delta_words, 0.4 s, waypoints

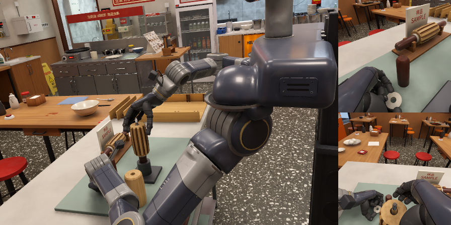R -156 383 871, -27 84 -47, -87 0 50, 76, tips 15 1 124, 21 92 126, 4 92 125, -13 92 122, -27 97 106. L -262 573 837, 31 86 41, 80 0 -61, 17, tips 18 -23 106, 17 -66 107, 6 -44 73, -10 -40 64, -21 -39 58. Base. Camera 581, -4 36 93, 99 12 0

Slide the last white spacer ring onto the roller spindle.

R right 7 up 24 away 14 open 1t500500500i500500500m500500500r500501500l500497501 L down 1 tipaway 0 close 5t500497500i501504499m500500496r500500496l501500497
